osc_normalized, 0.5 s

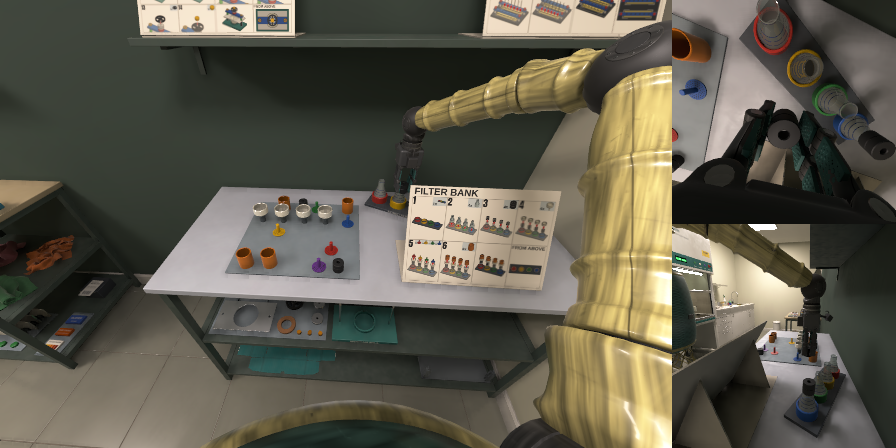R 856 -442 160, 0 0 -100, -20 -98 0, 34. Base. Head -13 40. Camera 133 -20 645, 75 -17 -64, -22 -98 0

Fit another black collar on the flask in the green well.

[0.081, -0.528, 0.036, 0.000, 0.000, 0.000, 0.53, 0.000, 0.000, 0.000, 0.000, 0.000]
